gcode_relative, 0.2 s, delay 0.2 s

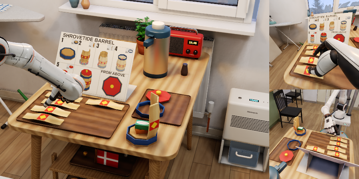R 611 -7 864, 9 66 -75, 100 -7 6, 38, tips 21 26 176, 21 108 178, 9 61 105, -14 57 94, -31 56 84. Base. Camera -829 -774 1772, 85 23 -47, 28 -96 4

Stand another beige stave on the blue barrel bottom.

G91 G1 X-2.0 Y4.7 Z-22.0 A-0.4 B0.2 C0.4 S37.8
